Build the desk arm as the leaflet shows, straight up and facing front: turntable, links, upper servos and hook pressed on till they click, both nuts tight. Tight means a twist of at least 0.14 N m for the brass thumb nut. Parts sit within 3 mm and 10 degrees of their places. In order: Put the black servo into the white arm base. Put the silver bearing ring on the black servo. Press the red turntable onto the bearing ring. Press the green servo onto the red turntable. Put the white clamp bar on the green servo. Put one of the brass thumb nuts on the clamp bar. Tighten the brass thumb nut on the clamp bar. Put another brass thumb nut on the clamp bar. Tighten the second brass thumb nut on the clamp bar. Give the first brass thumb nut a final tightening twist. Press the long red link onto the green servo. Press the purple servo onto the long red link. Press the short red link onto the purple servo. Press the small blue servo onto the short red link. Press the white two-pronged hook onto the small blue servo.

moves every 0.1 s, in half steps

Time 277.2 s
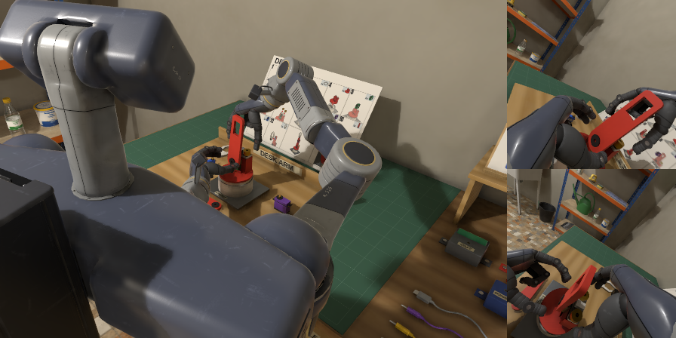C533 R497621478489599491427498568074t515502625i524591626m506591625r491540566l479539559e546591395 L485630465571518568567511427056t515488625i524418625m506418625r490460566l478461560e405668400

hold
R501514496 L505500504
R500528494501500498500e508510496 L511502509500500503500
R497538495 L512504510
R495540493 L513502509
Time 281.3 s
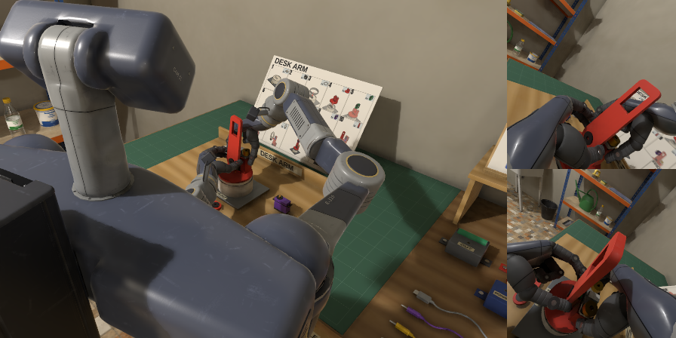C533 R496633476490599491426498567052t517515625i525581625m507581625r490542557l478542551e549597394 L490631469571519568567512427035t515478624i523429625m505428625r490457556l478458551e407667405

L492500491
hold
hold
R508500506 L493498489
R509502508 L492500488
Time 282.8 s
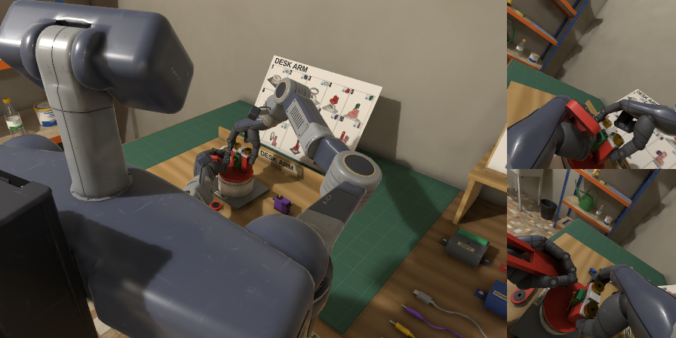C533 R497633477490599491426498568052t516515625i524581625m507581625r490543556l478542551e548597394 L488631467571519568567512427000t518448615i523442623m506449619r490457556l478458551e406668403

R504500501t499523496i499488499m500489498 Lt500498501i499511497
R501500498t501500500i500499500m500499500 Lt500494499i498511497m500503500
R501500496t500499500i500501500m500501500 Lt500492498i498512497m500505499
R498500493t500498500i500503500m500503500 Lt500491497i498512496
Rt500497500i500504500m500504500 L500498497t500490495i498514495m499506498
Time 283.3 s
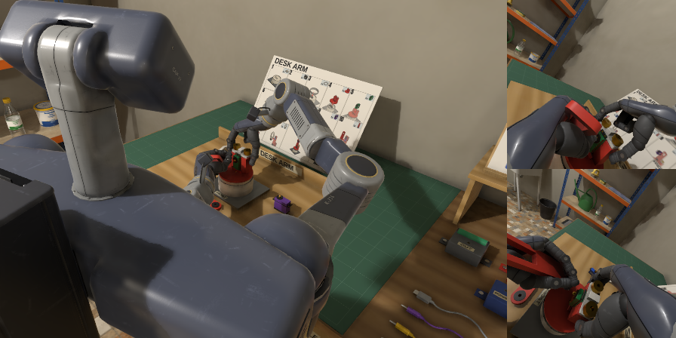C533 R497634477490599492427498568058t517511625i525584625m507584625r490543556l478542551e548597394 L488631467571519568567512427000t518449618i524444625m506450621r490457556l478458550e406668403

R498498496t499491499i499508500m500507500r500499502l500499501 Lt500488495m499506498
Rt499489499i499510500m499510500r500497503l500498504
Rt499492500i499505500m499506500r500498506l500499503 Lt501487494i496513495m500506498
R500494497t499497500m500501500r500499504l501499506 Lt501486492i495514494m500508496
R500490497i500498500m500499500r500500503 Lt501485492i495515494
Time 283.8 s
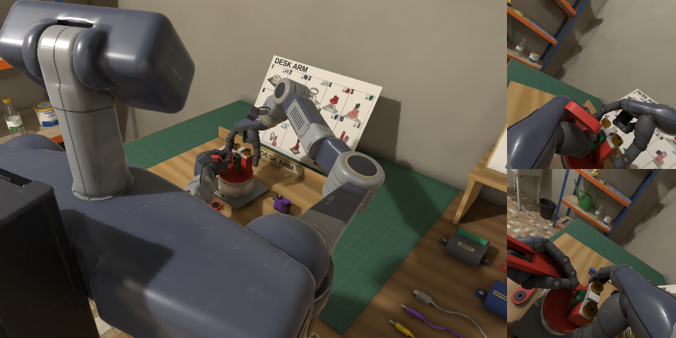C533 R497633477490599492427498568076t515501624i524592626m506592626r490540562l478540557e549597394 L488631467571519568567512427000t518449619i523444625m507451622r490457556l478458550e406668403

R501480498t500501500i500499500r500500502l501499504
R503468500t500501500r500500502e492476506 Lt501484491i498517493m498507497
R504452501r500500502 Lt501482490i498518492e499496507
R504440501r500500502 Lm499508496
R504450501 Lt502481490
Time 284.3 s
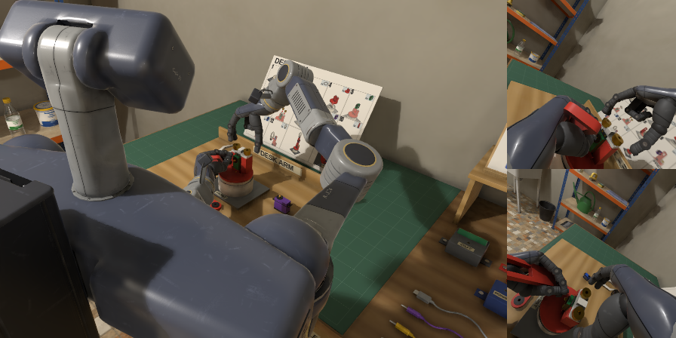C533 R498621478490599492427498568075t515502624i524591626m506592626r490540565l479539560e547591395 L488631467571519568567512427000t518448619i525446625m506452621r490457555l478458550e406668403

R502474501r500500501 Lt502481489i494516493
Lt502479488i494517493m498508496
R500500497 Lt502478487i496520492
Lt503477486i499522490m498508496
Lt503476485i500523490m498508496
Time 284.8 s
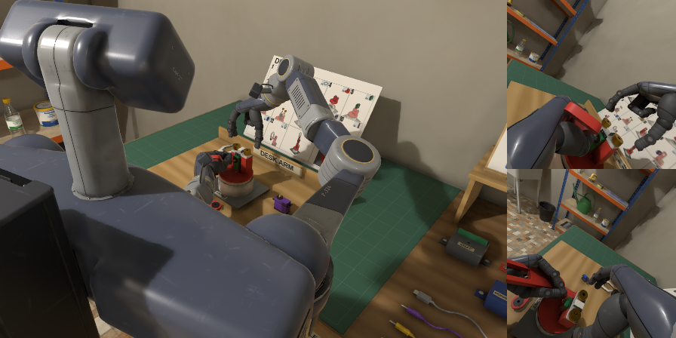C533 R498620478490599492427498568075t515502624i524591626m506592626r490540565l479539560e545590395 L488631467571519568567512427000t518449619i525445626m507453622r490457555l478458550e406668403

R501494493495504503500t500509500i500492500m500492500 Lt503475484i498523489m498509495
R504482485488512508500t500512500i500489500m500488500 Lt502474483m497510494
R507470477481522516500t500507500i500495500m500493500 Lt503473482i493521490
R510460467471530522500t500511500i500496500m500495499l500500499e519486487
R513454463464534527500t500501500i500497500m500497500l500501500e519484487 Li495523489m498510495
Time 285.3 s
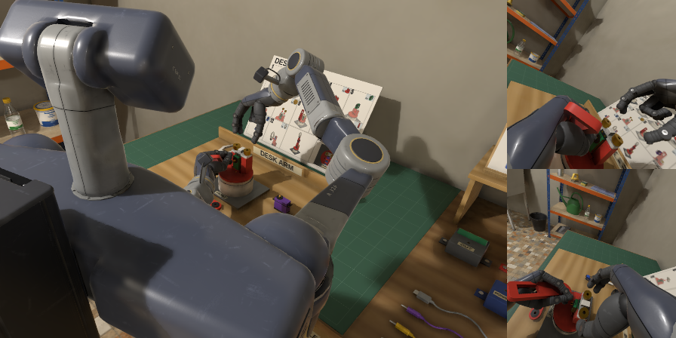C533 R499612472473594477441503581052t515515624i524582626m506581625r490540565l479539559e548588393 L488631467571519568567512427000t518448619i523445626m507454621r490457555l478458550e406667403

R514456462462536526500t500508499i500494499m500494499
R514462462461534525500t501521496i499487498m500488497r500501498l500500498
R517466462459534523500t500498500i501500500m500501500r500500501l500499500 Lt504473482
R518472463458534522500i500504501 L494488492
R520476464458534522500t499487502e525500479 L487472478
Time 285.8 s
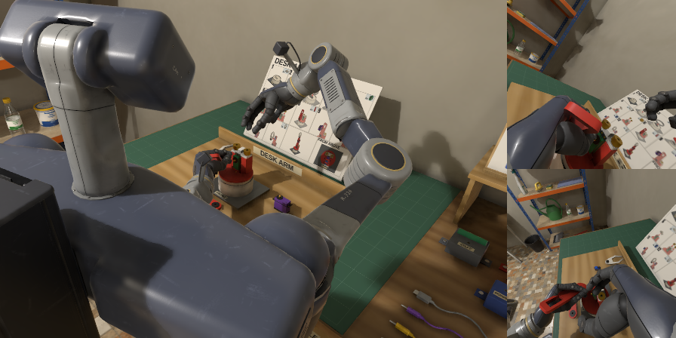C533 R503602461443571459467526591047t515517624i524578625m506578625r490540566l479539559e556587388 L487629466571519568567512427000t517448619i524446626m506454622r490457555l478458550e406667403

R520482464456534521500i500502500e527500478 L489464475507498511500
R521486463455532519500e528506474 L498468480521498531500
R524492465455532519500 L507474485528500545500
R526498467456532518500 L512478489528500550500e498480540
R524502465455530517500 L513478490527500549500e497476544
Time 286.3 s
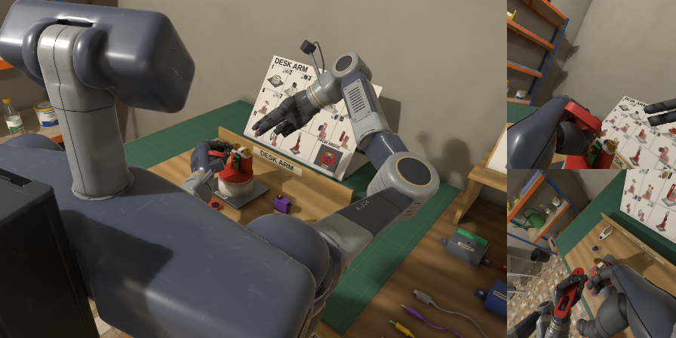C533 R509599452418539457487559579051t515514625i524579625m506579625r490540566l479539559e565589380 L488622462562528574557549434000t517448619i524446626m506454622r490457555l478458550e406664410

R524508465455530517500 L515478492527502549500e496476541
R524514465455530517500 L516478490524504552500e496474541
R524518465452530517500 L518480491523504551500t505473481e496472541
R524522463452528517500 L518480491521506552500e496468541
R522526461453528515500 L518480491520508554500e495466543
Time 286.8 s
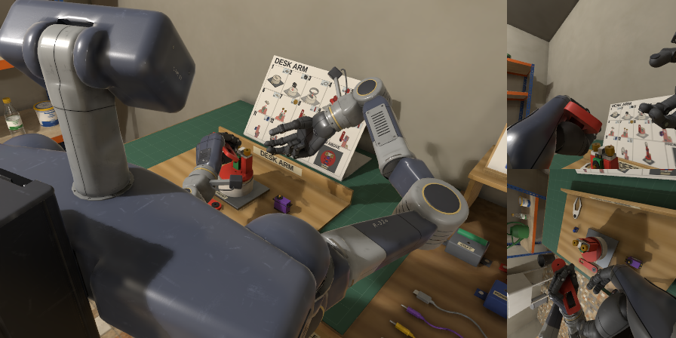C533 R515603443404508473494588548051t515514625i524579625m506579625r490540566l479539559e573595369 L492617460548539579521582447000t517448619i524446626m506454622r490457555l478458550e405657422

R518528460453528515500 L518480491518508552500e497462544
R515532458452528517500 L518480494517510551500e501458543
R501526464463520513500 L518480494516510553500e502454547
R474510481484508507500 L516480493513510553500e507446548
R461498493 L516482493511512549500e506446542
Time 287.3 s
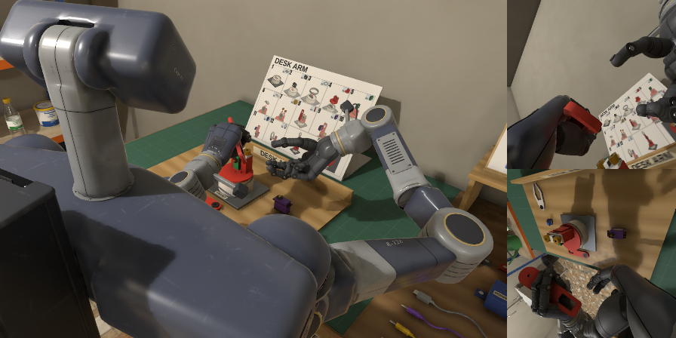C533 R514608436401491490489597520051t515514625i524579625m506579625r490540566l479539559e579601358 L497612459534548581472587460000t517448619i524446626m506454622r490457555l478458550e406644434

R467496496 L512486495509510542500e507452535
R481496497 L510488495506508534500t505472481
L507490495502506523500
L504494495502504513500
hold
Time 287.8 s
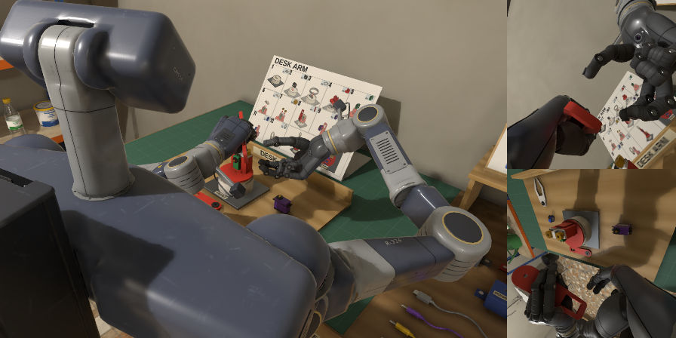C533 R511608436401491490489597520051t515514625i524579625m506579625r490540566l479539559e579601359 L500610458527551582450580466000t517448619i524446626m506454622r490457555l478458550e408635441

hold
hold
hold
R491494495500502487500
R484486494504506474500
R481484494505506470500
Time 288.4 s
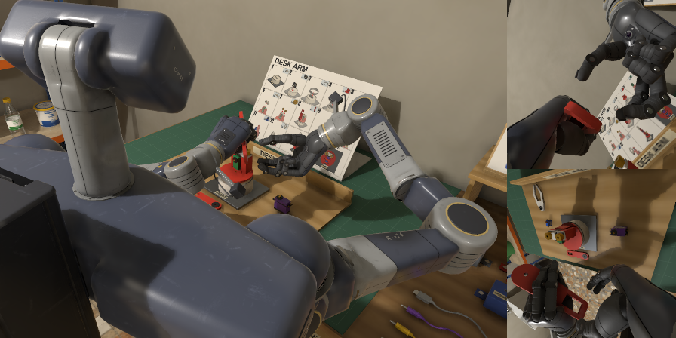C533 R509606435400504493502598522051t515514625i524579625m506579625r490540566l479539559e579596358 L500610458527551582450580466000t517448619i524446626m506454622r490457555l478458550e408635441

R480486493505506473500e497446497 Lm499509495
R473492495503504484500e495460503
R469500497 Lt506472481
R470504498
R476504498
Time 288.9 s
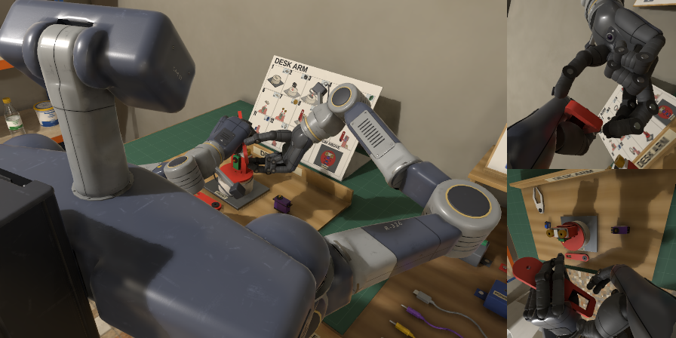C533 R502606435401514495512596523051t515514625i524579625m506579625r490540566l479539559e578588359 L499610458527551582450580466000t517447619i524446626m505453622r491457554l478458550e407635441

R483500496
R488500495
hold
hold
R498498499
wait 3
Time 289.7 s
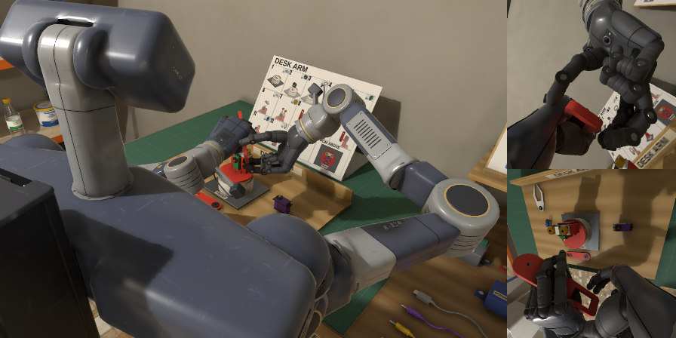C533 R500606435401514495512597523051t515514625i524579625m506579625r490540566l479539559e578588359 L499610458527551582450580466000t517447619i524446626m505453622r491457554l478458550e408635441

R502498501500500497500
R502498504500500494500
R500498503501500496500
hold
hold
Rt500506500i500496500m500496500
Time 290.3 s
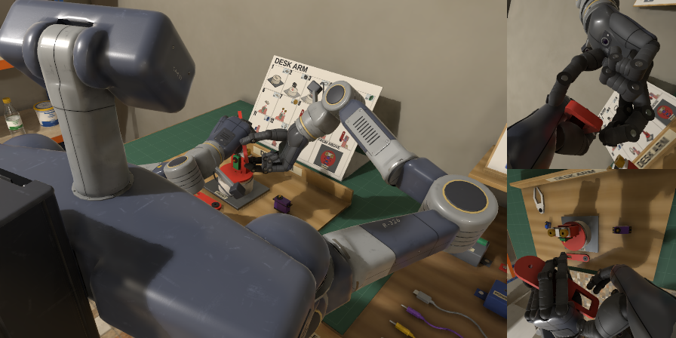C533 R500606435401516495515596524050t515514625i524579625m506579625r490540566l479539559e577587360 L499610458527551582450580466000t517447619i524446626m505453622r491457554l478458550e408635441

Rt500507500i500495500m500495500
Ri500495500m500495500
Rt500505500i500495500m500495500
Rt500505500i500495500m500495500
Rt500505500i500495500m500495500
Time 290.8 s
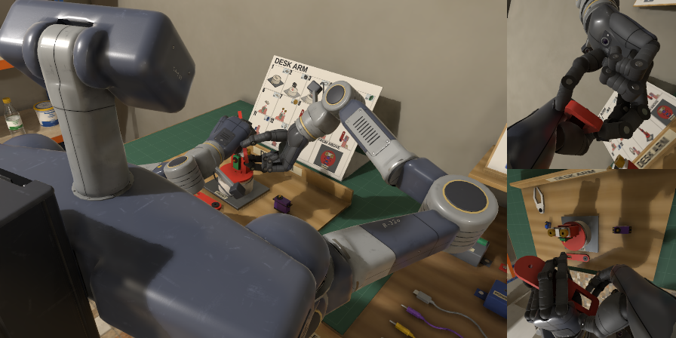C533 R500606435401516495515596524034t515522625i524571626m506571625r490540566l479539559e577587360 L499610458527551582450580466000t517447619i524446626m505453622r491457554l478458550e408635441

Rt500501499i500499500m500499500
Rt501507498i499497499m500498499r500500499
Rt501514497i499494499m500495498r500500497l501501498
Rt501518495i499492498m500492497
Rt501517496r500500497l501501497
Rt501517496i499491498r500500497
Rm499492498l500500498
Rr500500497l500500498
Rl500500498
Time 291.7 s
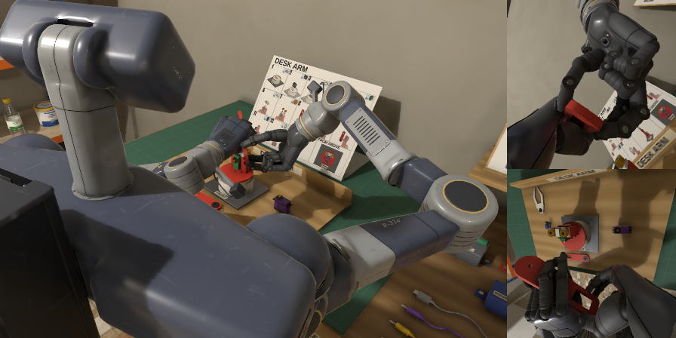C533 R500606435401516495515596524032t515524624i524571625m506571625r491540560l479540555e577587360 L499610458527551582450580466000t517447619i524446626m505453622r491457554l478458550e408635441

Rt502517496r500500497l500501498 Lt505478487i495517493m500507497r499500501
Lt502492496i498506498m500502499
Rr499501498l500501498 Lt500501500i501500500m500499500r500499500
Lt501502500i503501499m500498500r500499500
Lt500503500i501499499m500497500r499500500
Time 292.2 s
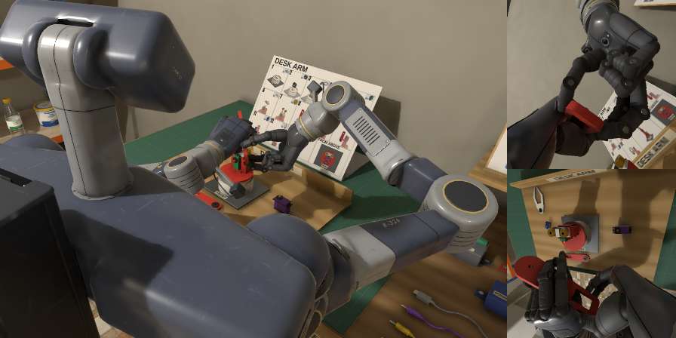C533 R500606435401516495515596524032t515524624i524571625m506571625r490541557l478541552e577587360 L499610458527551582450580466000t517449619i524442627m505451622r491457554l478458550e408635441

Rr500501499l500501499 Lt500504500i500498499m500496500r500501500
Lt498520504i500490499m500483502r499501504l500502503
Lt498536506i499483500m500476503r499502509l500501503
Rr500502499 Lt498537505i499477500m501462501r499502509l501502506
Lt499532502i499475500m501469501r500503506l501501503
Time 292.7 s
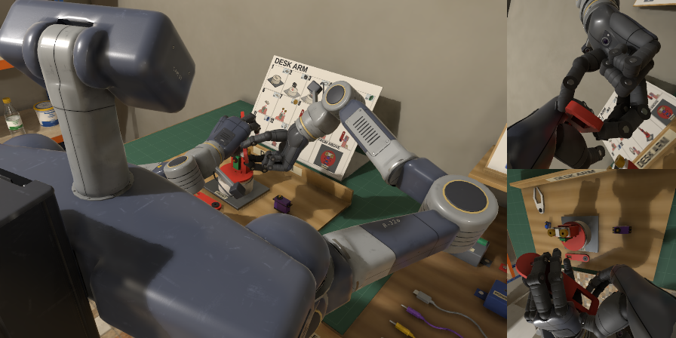C533 R500606435401516495515596523032t515524624i523571625m506571625r490542556l478542551e577587360 L499610458527551582450580466051t515485625i524421626m505417624r490460563l479460555e408635441

Li500483499m501482500r500501503l500500502
Lm500496501r500500502l500500502
hold
Lr500499501
Ll500500502
Lr500500501
hold
Rt500517496
hold
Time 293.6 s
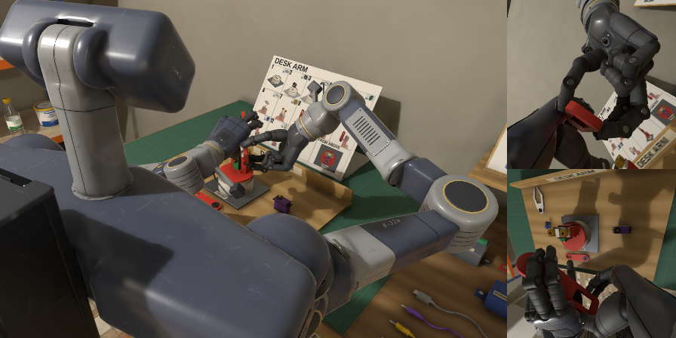C533 R500606435401516495515596523032t515524624i523571625m506571625r490543556l478542551e577587360 L499610458527551582450580466076t515499625i524408625m506408625r490460566l478461559e408635441

hold
L497494500
L496486502
L493480502
L492476504
L490470505
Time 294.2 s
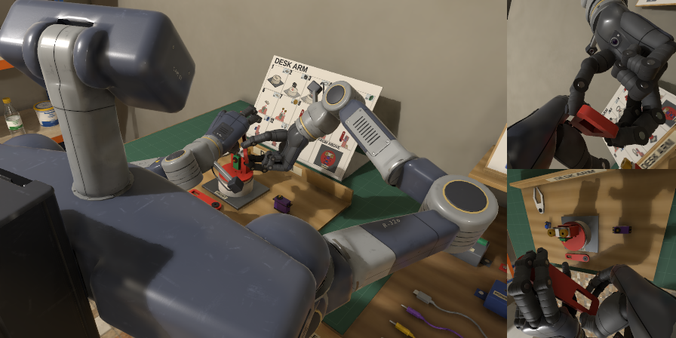C533 R500606435401516495515596523032t515524624i523571625m506571625r490543556l478542551e577587360 L498606459527551582450580466076t515499625i524408625m506408625r490460566l478461559e407633442

L489466504
L489466504e498476512
L489472504500502500500
L486486498504512493500
L482498490509524484500
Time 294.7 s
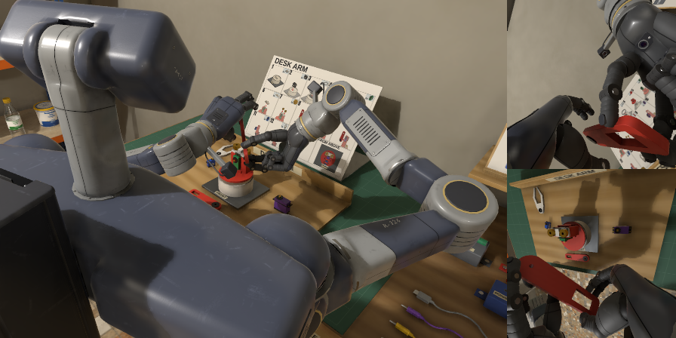C533 R501606435401516495515596523032t515524624i523571625m506571625r490543556l478542551e577587360 L496599460531550581450581469076t515499625i524408625m506408625r490460566l478461559e404630443

L478504486508528481500
L479504485508530481500
L483504486510530479500
L483506486510530479500m501500500e430546422
L482506487508530481500
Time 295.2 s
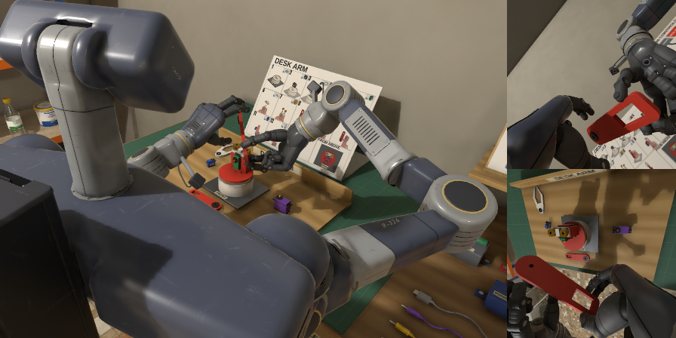C533 R500606435401516495515596523032t515524624i523571625m506571625r490543556l478542551e577587360 L492600457560534572461591489076t515499625i524408625m506408625r490460566l478461559e381644425

L482506487508530481500
L483506489511530481500
L486506488510530482500t500497500i500503500m500502500
L489506491509528484500t500494501i500505501m500504500r500500499
L492506494509526484500t500498500i500504500r499500500
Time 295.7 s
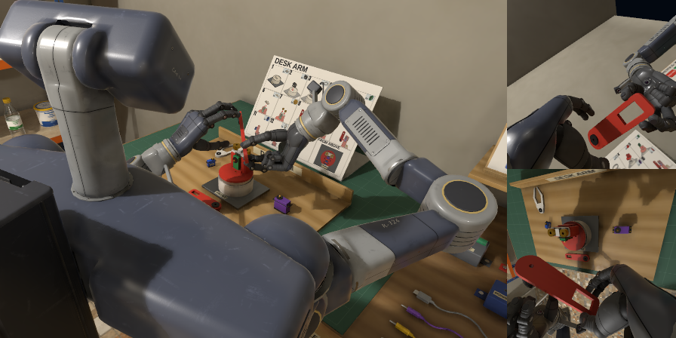C533 R500606435401516495515596523032t515524624i523571625m506571625r490543556l478542551e577587360 L488601453582516555477597506071t515496625i524410625m507410625r490460566l478461559e377657403

L495506496509526484500t500499500m500501500
L498506496507526485500t501489500i499506500m500505500r500499498l501500499
L498506496507524485500t500499500i500503500m500503500r500499500l501500500
L495506496507524482500t500498499i500505500m500505500r500500501
L495508496507524482500t500499499m500504500
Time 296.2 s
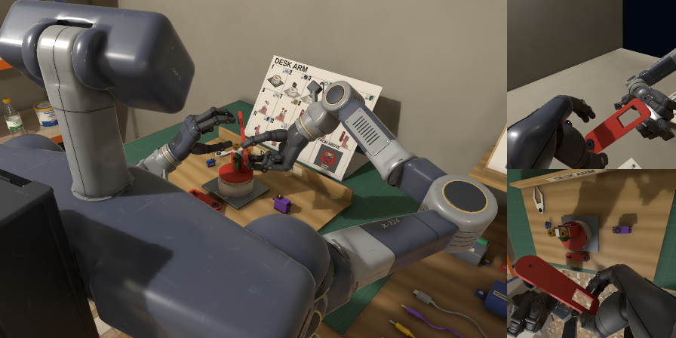C533 R500606435401516495515596523032t515524624i523571625m506571625r490543556l478542551e577587360 L488603452594499534495598517061t515491625i524417625m507415625r490460566l479461559e385663398

L498508496507524485500
L498506496507524485500t500496500i500502500m500502500
L497504497507522485500t500490500i500506500m500506499r500500497l500500498
L498502499505514491500t500499500i501500500m500501500r500500499l500501500
Li500498500m500499500r500500501l500500501
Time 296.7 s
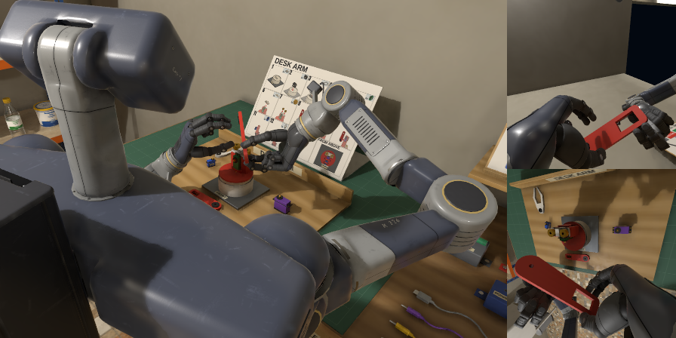C533 R500606436401516495515596523032t515524624i523571625m506571625r490543556l478542551e577587360 L487604451598485515512597522047t515483624i524422625m507421625r490460565l479461558e390664403

hold
Lr500500501
L500498497501500498500
L505500497502496494500
L514500496504494493500
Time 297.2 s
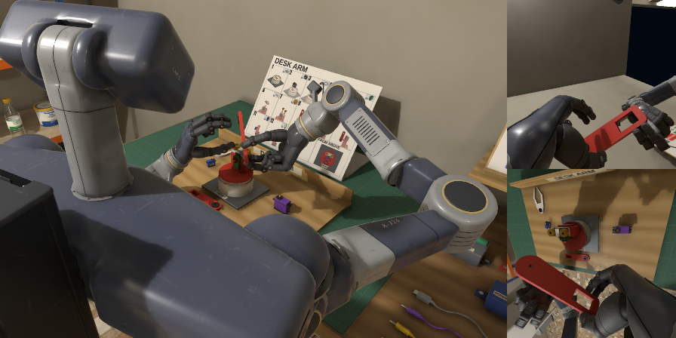C533 R500606435401516495515596523032t515524624i523571625m506571625r490543556l478542551e577587360 L488604451597483515513596523053t515487624i524419625m507419625r490460566l479461560e391664402

L520496498501496496500
L523494501
L520494501
L517496501
L513496500
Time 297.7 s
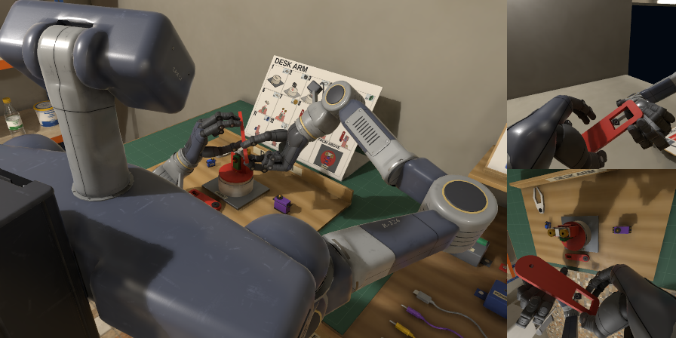C533 R500606435401516495515596523032t515524624i523571625m506571625r490543556l478542551e577587360 L494603452597481517515596524053t515487624i524419625m507419625r490460566l479461560e395664405

Rt501516496m500491497 L508496499
hold
hold
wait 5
Lt500495500i500505500m500505500
hold
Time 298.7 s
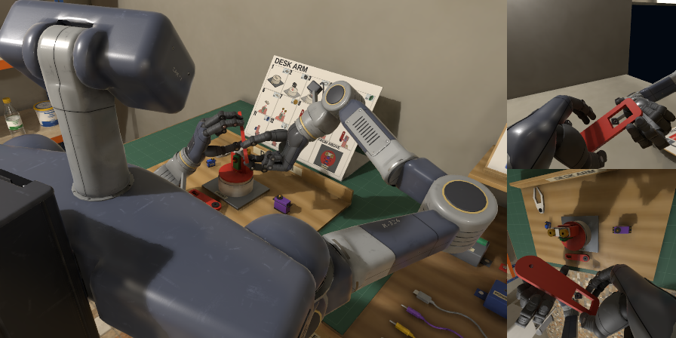C533 R500606435401516495515596523032t515524624i523571625m506570625r490543556l478542551e577587360 L495603452597481517515596524052t515486624i524420625m507420625r490460566l479461560e395664406

Lt500495500i500505500m500505500
Lt500496500i500505500m500505500
Lt500496500i500505500m500505500
Li500505500m500505500
Lt500501500i500505500m500505500
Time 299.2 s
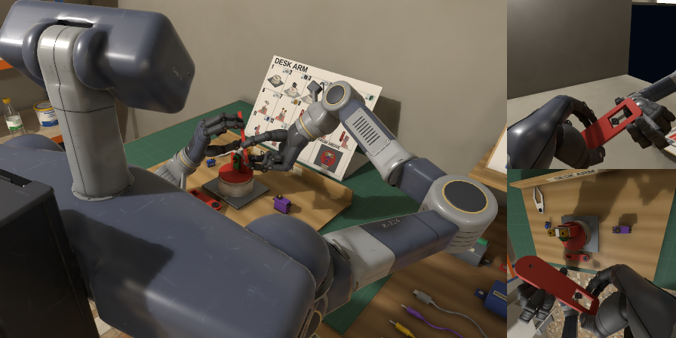C533 R500606435401516495515596523032t515524624i523571625m506570625r490543556l478542551e577587360 L495603452597481517515596524038t515481624i524428625m507428625r490460566l479461560e395664406

Lt499500500i500501500m500501500
Lt500492499i500502499m500502499r500500499l500500499
Lt501484497i500504499m500504498r500500497l500500497
Lt501481496i499508498m499507497l501500497
Lt501483496m499508497r500500497
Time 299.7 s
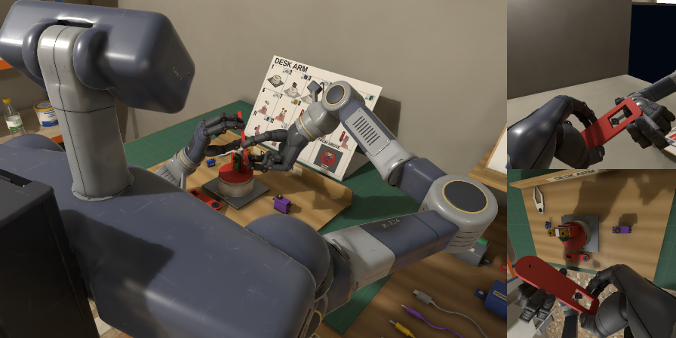C533 R500606435401516495515596523032t515524624i523571625m506570625r490543556l478542551e577587360 L495603452597481517515596524035t515479624i524429625m507428625r490460564l479461557e395664406

Li499509498m499509497r500500497l501499498
L497498497m500509498l501500498
Lr500500497l500500498
Lr500500497l500500498
hold
Rt500508498i500495499m500496498 Lt501483496r500499497l500499498
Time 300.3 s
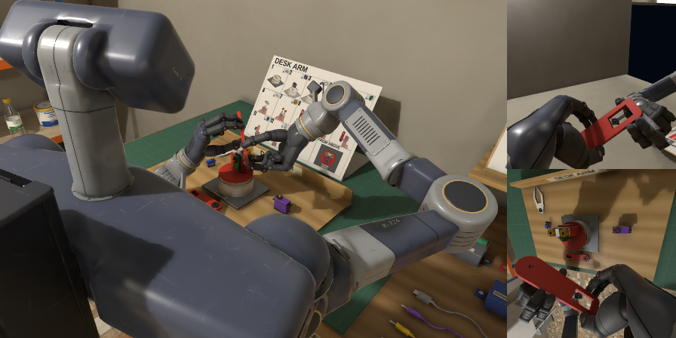C533 R500606435401516495515596523032t515524624i524571625m506570625r490543556l478542551e577587360 L495603452597481517515596524035t515479624i524429625m506429625r490460559l479460553e395664406

Rt501500500i500499500m500499500
Rt500499500i500502500m500502500
Rt500498500i500503500m500503500 Lr500499499l500499498
Rt500497500i500504500m500504500
Rt500492500i500508500m500507500r500499502l500499501
Rt500489500i500509500m500510500r500497503l501498505 Lr499498499
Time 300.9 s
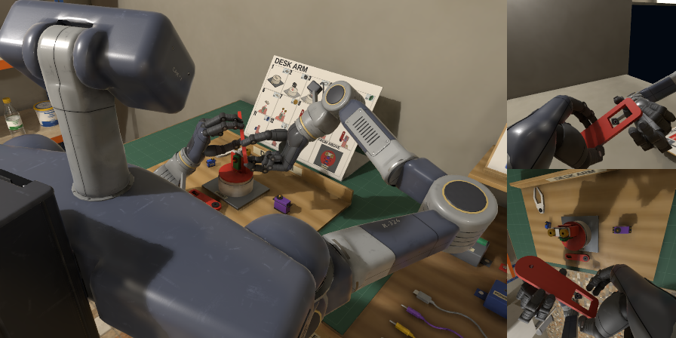C533 R500606435401516495515596524046t515517624i524578625m506577625r490542557l478541552e577587360 L495603452597481517515596524035t515479624i524429625m507429625r490459557l478458551e395664406

Ri500507500r500498506l500499503
Rr500499504l501498503
Rt500499500l501498503
Rr500500502
Rr500500502l500500502
Rr500500502
Rr500500502l500500501
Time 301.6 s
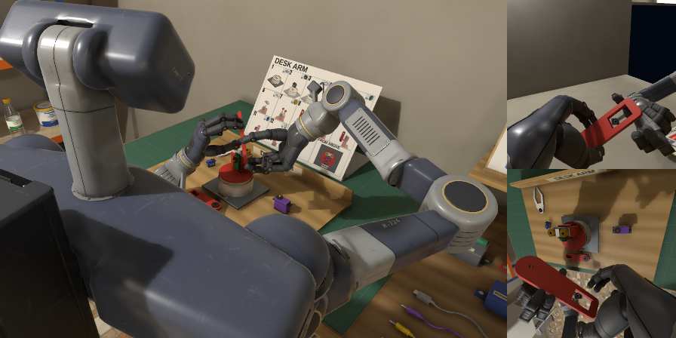C533 R500606435401516495515596524058t515510624i524583625m506584625r490540565l479539558e577587360 L495603452597481517515596524035t515479624i524429625m507429625r490457556l478458551e395664406

Rr500500502l500500502
hold
R504498498
R510498498r500500501
R520496498
R530494499
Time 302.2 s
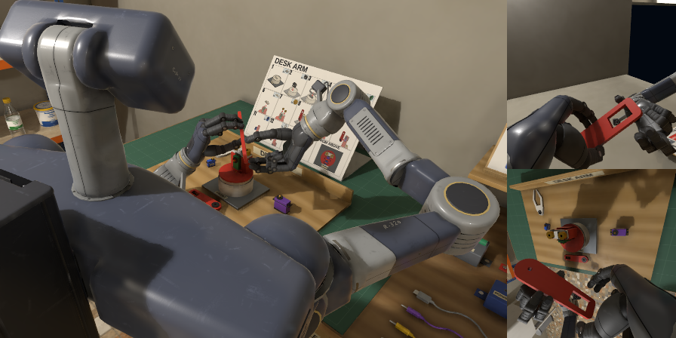C533 R504606436401516495515596524058t515510624i524583625m506584625r490540566l479539560e578587359 L495603452597481517515596524035t515479624i524429625m507429625r490457556l478458551e395664406

R537492500
R540492500
R533494499e502498494
R514496499e501496496
hold
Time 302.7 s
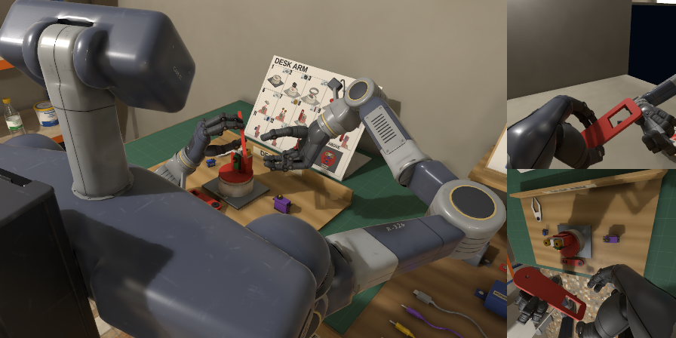C533 R511604436401516495515596524058t515510624i524583625m506584625r490540566l479539560e579587357 L495603452597481517515596524035t515479624i524429625m507429625r490457556l478458551e395664406

L498500499
hold
Lt502483496
hold
Rt500497501i499504501m500495499
Rt500491501i497511501m499479490
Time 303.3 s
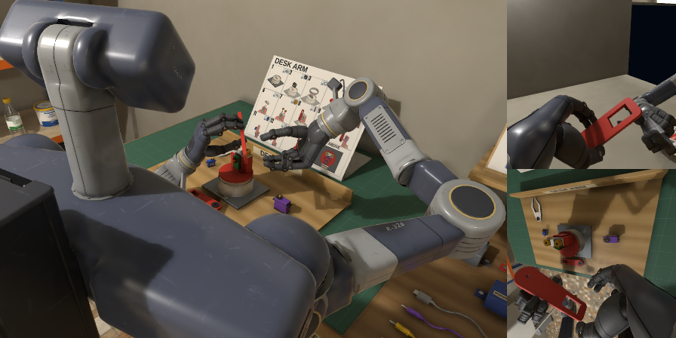C533 R511604436401516495515596524059t515510625i523584626m506582625r490540566l479539560e579587357 L495603452597481517515596524035t516479624i524429625m506429625r490457556l478458551e395664406

Rt500483500i494518500m499467472
Rt501482498i494517497m500468458
Rt501487497i495511497m502484465
Rt500494498m501494479
Rm500499491
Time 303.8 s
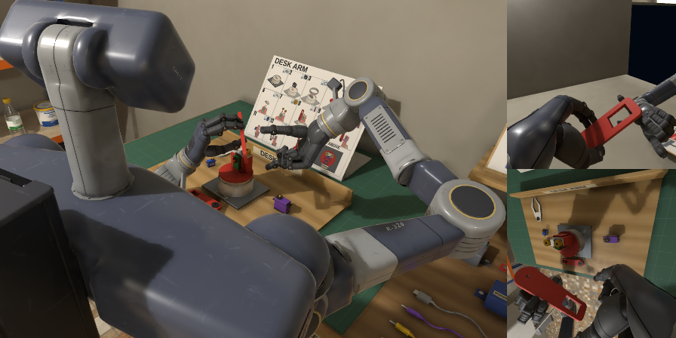C533 R511604436401516495515596524071t515489623i516605624m506544578r490540566l479539560e579587357 L495603452597481517515596524035t516479624i524429625m506429625r490457556l478458551e395664406

hold
hold
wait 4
R498500499503502500500t500502501i499498501 L498496499498498499500
R498506506510506498500t500511502i499488502 L496488499490496499500
R497514513522510495500t500515502i500489502 L490478499477496499500
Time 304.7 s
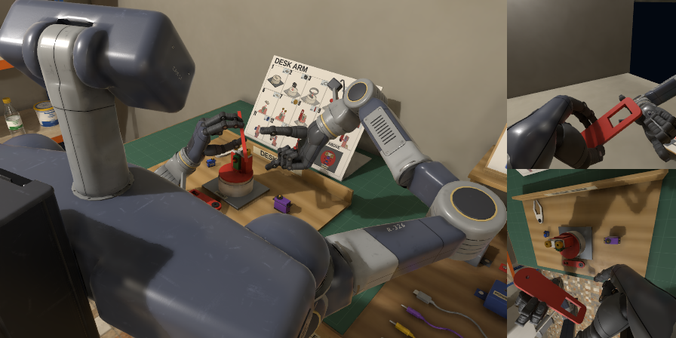C533 R511605437401517498516595526067t515491624i515602625m506544574r490540566l479539560e579588356 L495602452596481519515597521035t516479624i524429625m506429625r490457556l478458551e395664405

R495524522536514491500t500508501i500492501 L486466501461494496500
R492530528544518488500t500505501i500495501m500500499r500500499l500501499e513518466 L482454503451490495500
R493532530547520485500t500500499i500498500m500499500r499500500l501500500e510514469 L479452503448488493500
R491532532550520482500t500501499i500497499e509510471 L476458506447488492500
R490532533549520479500i500499499m500500501 L472482508447486489500
